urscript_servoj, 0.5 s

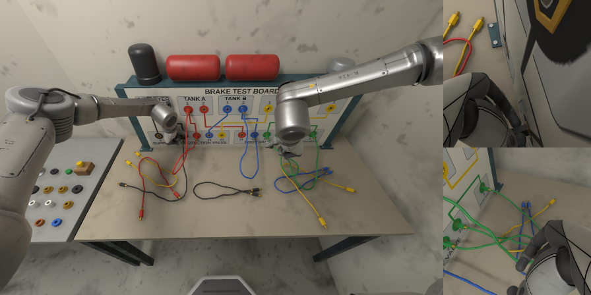R joints 100 60 -106 119 -109 73 6, 556 -200 242, 43 35 -83, 0 -92 -39, 12, tips 16 31 123, 18 71 124, 7 47 80, -11 44 71. L joints 79 43 -101 63 -92 46 -29, 769 185 95, 44 -55 -70, 6 -77 64, 2, tips 18 -38 123, 19 -63 124, 7 -49 68, -11 -46 60. Torso joints 825. Base. Head -1 47. Camera 138 -1 703, 68 -1 -74, -1 -100 0
servoj([1.7386, 1.0430, -1.8498, 2.0713, -1.8999, 1.2818, 0.1103]) # right
rq_move(227) # right
set_thumb([0.016, 0.031, 0.123]) # right
set_index([0.018, 0.071, 0.124]) # right
set_middle([0.007, 0.047, 0.080]) # right
set_ring([-0.011, 0.044, 0.071]) # right
servoj([1.3716, 0.7472, -1.7710, 1.0970, -1.6014, 0.8065, -0.5112]) # left
rq_move(251) # left
set_thumb([0.018, -0.038, 0.123]) # left
set_index([0.019, -0.063, 0.124]) # left
set_middle([0.007, -0.049, 0.068]) # left
set_ring([-0.011, -0.046, 0.060]) # left
set_torso([0.825])
set_base([0.000, 0.000, 0.0000])
set_head([-0.0111, 0.8212])

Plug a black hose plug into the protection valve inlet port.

rq_move(226) # right
set_thumb([0.017, 0.031, 0.123]) # right
set_ring([-0.011, 0.043, 0.071]) # right
servoj([1.3728, 0.7481, -1.7724, 1.1007, -1.6036, 0.8064, -0.5059]) # left
rq_move(233) # left
set_thumb([0.016, -0.032, 0.122]) # left
set_index([0.018, -0.069, 0.124]) # left
set_middle([0.007, -0.048, 0.072]) # left
set_ring([-0.011, -0.045, 0.063]) # left
set_base([0.000, 0.000, 0.0005])
